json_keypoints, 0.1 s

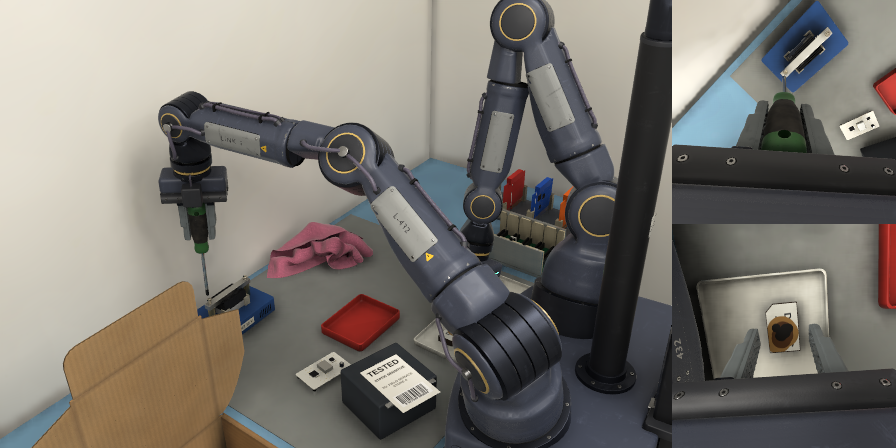R 265 -94 48, 4 30 -95, 99 -12 0, 50. L 666 135 237, 5 0 -100, -80 -59 -4, 32. Base. Camera -202 952 939, 49 -70 -52, -83 -55 -5
{"right": {"points": [260.0, -130.4, 162.4, 230.1, -89.5, 48.1, 299.8, -98.1, 48.4]}, "left": {"points": [659.2, 135.4, 356.5, 644.8, 119.8, 235.5, 686.4, 150.5, 237.7]}, "base": [0.0, 0.0, 0.000]}

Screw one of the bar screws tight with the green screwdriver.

{"right": {"points": [260.0, -130.4, 162.4, 230.0, -89.6, 48.1, 299.7, -98.1, 48.4]}, "left": {"points": [659.4, 134.3, 345.4, 657.1, 127.3, 225.2, 673.2, 139.2, 225.9]}, "base": [-0.2, -0.2, 0.000]}
